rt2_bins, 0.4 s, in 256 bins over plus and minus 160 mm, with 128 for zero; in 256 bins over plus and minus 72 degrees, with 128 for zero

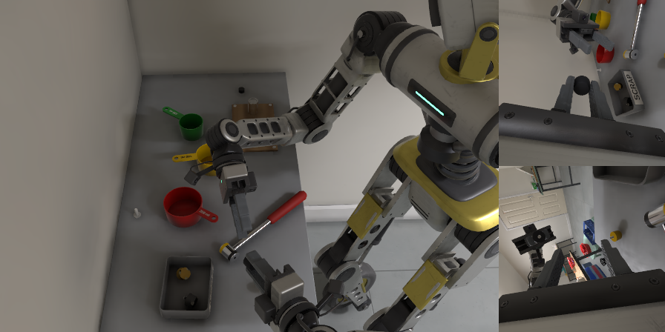R 461 -70 132, 24 89 -40, -7 -39 -92, 59. L 501 43 187, 3 -98 -19, 10 19 -98, 24. Base. Camera 749 478 991, -33 -59 -73, -88 48 0

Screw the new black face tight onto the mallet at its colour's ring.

0 106 108 106 76 107 135 100 128 128 128 134 204 151 254 128 128 128
